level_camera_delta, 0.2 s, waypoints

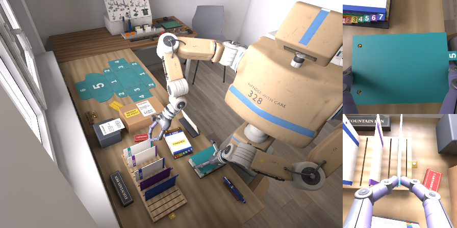R -45 804 595, -49 82 -30, -51 0 86, 0, tips 0 -9 146, 0 6 147. L 242 876 525, -23 89 39, 86 -1 51, 126, tips 0 81 141, 0 -79 142. Base. Camera 914, 5 72 69, 100 -7 0

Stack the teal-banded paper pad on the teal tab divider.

R500500500t500529482i500463471 L499505500t500471508i500548508
